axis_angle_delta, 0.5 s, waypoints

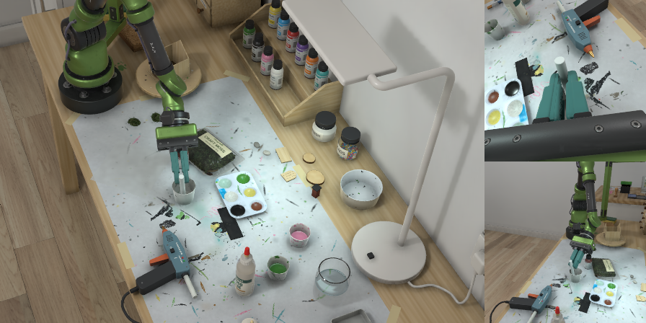R 383 -253 85, 43 -69 -58, -87 -49 -6, 10. Camera 921 -1383 1491, -22 64 -73, 93 37 4

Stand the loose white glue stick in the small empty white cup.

position: 0.1 -0.1 -1.1; rotation: 0.94 0.23 0.24 0.6; gripper: 2.9
